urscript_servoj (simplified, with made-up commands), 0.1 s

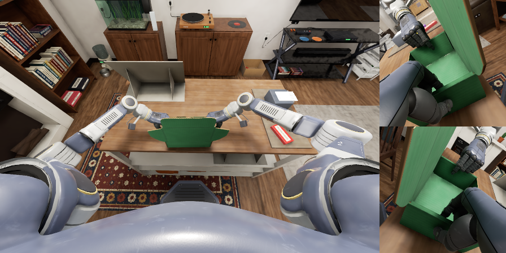R joints 48 67 -106 76 121 -60 -75, 406 -109 876, -17 16 -97, 1 99 16, 3, tips 16 35 123, 16 62 125, 7 45 62, -10 43 56, -22 42 51. L joints 55 54 -93 76 107 -71 -74, 403 121 872, -16 -22 -96, -3 98 -22, 0, tips 17 -36 123, 17 -55 124, 6 -46 62, -10 -43 56, -22 -42 51. Torso joints 635. Base. Head 0 60. Camera 71 0 1484, 51 0 -86, 0 -100 0
right: servoj([0.8447, 1.1631, -1.8491, 1.3285, 2.1196, -1.0419, -1.3132])
right: rq_move(247)
right: set_thumb([0.016, 0.035, 0.123])
right: set_index([0.016, 0.062, 0.125])
right: set_middle([0.007, 0.045, 0.062])
right: set_ring([-0.010, 0.043, 0.056])
right: set_little([-0.022, 0.042, 0.051])
left: servoj([0.9543, 0.9365, -1.6214, 1.3214, 1.8608, -1.2328, -1.2984])
left: rq_move(255)
left: set_thumb([0.017, -0.036, 0.123])
left: set_index([0.017, -0.055, 0.124])
left: set_middle([0.006, -0.046, 0.062])
left: set_ring([-0.010, -0.043, 0.056])
left: set_little([-0.022, -0.042, 0.051])
set_torso([0.635])
set_base([0.000, 0.000, 0.0000])
set_head([0.0009, 1.0473])

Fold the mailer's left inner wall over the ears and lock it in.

right: servoj([0.8609, 1.1207, -1.8346, 1.2899, 2.1404, -1.0648, -1.3677])
right: rq_move(255)
right: set_thumb([0.017, 0.042, 0.121])
right: set_index([0.017, 0.050, 0.121])
right: set_ring([-0.010, 0.044, 0.055])
left: servoj([0.9442, 0.9308, -1.6238, 1.2994, 1.8612, -1.2357, -1.3017])
left: set_thumb([0.021, -0.058, 0.114])
left: set_index([0.020, -0.033, 0.113])
left: set_middle([0.006, -0.045, 0.063])
left: set_ring([-0.010, -0.042, 0.057])
left: set_little([-0.021, -0.042, 0.051])
set_base([0.000, 0.000, 0.0004])
set_head([0.0038, 1.0459])
